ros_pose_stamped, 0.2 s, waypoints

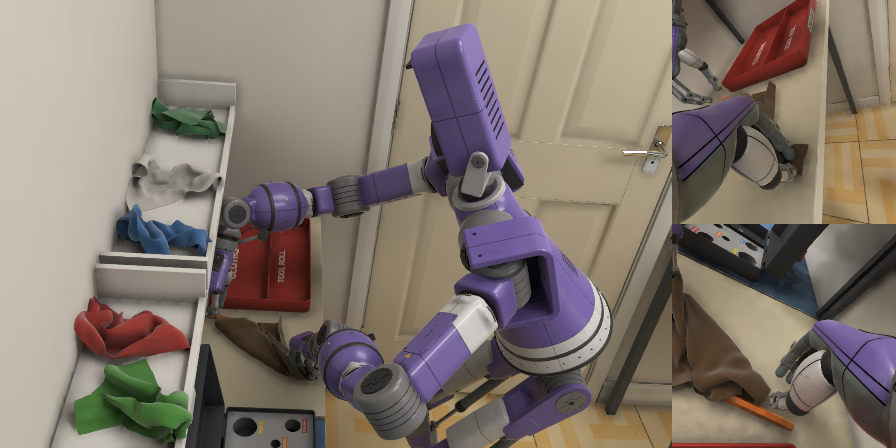R 607 -75 61, 0 -1 -100, 33 94 -1, 20, tips 15 29 125, 21 64 126, 4 64 125, -13 65 122. L 391 63 16, 0 0 -100, -53 85 0, 6, tips 15 -35 124, 21 -55 125, 4 -57 125, -13 -51 122. Base. Camera 472 1266 1305, -7 -80 -59, -100 1 9
right_pose: {position: {x: 0.6065, y: -0.0750, z: 0.0607}, orientation: {x: 0.167, y: 0.986, z: -0.003, w: 0.000}}
right_gripper: {position: 0.0199}
right_thumb: {thumb_x: 0.0149, thumb_y: 0.0294, thumb_z: 0.1248}
right_index: {index_x: 0.0211, index_y: 0.0643, index_z: 0.1256}
right_middle: {middle_x: 0.0037, middle_y: 0.0643, middle_z: 0.1253}
right_ring: {ring_x: -0.0126, ring_y: 0.0650, ring_z: 0.1219}
left_pose: {position: {x: 0.3912, y: 0.0630, z: 0.0158}, orientation: {x: 0.277, y: -0.961, z: 0.002, w: 0.000}}
left_gripper: {position: 0.0059}
left_thumb: {thumb_x: 0.0146, thumb_y: -0.0347, thumb_z: 0.1239}
left_index: {index_x: 0.0211, index_y: -0.0548, index_z: 0.1250}
left_middle: {middle_x: 0.0039, middle_y: -0.0565, middle_z: 0.1250}
left_ring: {ring_x: -0.0127, ring_y: -0.0507, ring_z: 0.1217}
base: {forward: 0.0000, left: 0.0000, turn_left: 0.000}

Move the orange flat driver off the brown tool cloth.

right_pose: {position: {x: 0.6009, y: -0.0709, z: 0.0648}, orientation: {x: 0.189, y: 0.982, z: 0.000, w: -0.001}}
right_gripper: {position: 0.0201}
right_thumb: {thumb_x: 0.0148, thumb_y: 0.0294, thumb_z: 0.1248}
right_index: {index_x: 0.0208, index_y: 0.0647, index_z: 0.1256}
right_middle: {middle_x: 0.0037, middle_y: 0.0643, middle_z: 0.1252}
right_ring: {ring_x: -0.0126, ring_y: 0.0651, ring_z: 0.1218}
left_pose: {position: {x: 0.3912, y: 0.0631, z: 0.0151}, orientation: {x: 0.277, y: -0.961, z: 0.002, w: 0.000}}
left_gripper: {position: 0.0063}
left_thumb: {thumb_x: 0.0148, thumb_y: -0.0344, thumb_z: 0.1240}
left_index: {index_x: 0.0204, index_y: -0.0548, index_z: 0.1248}
left_middle: {middle_x: 0.0037, middle_y: -0.0570, middle_z: 0.1249}
left_ring: {ring_x: -0.0127, ring_y: -0.0508, ring_z: 0.1216}
base: {forward: 0.0000, left: 0.0001, turn_left: 0.000}
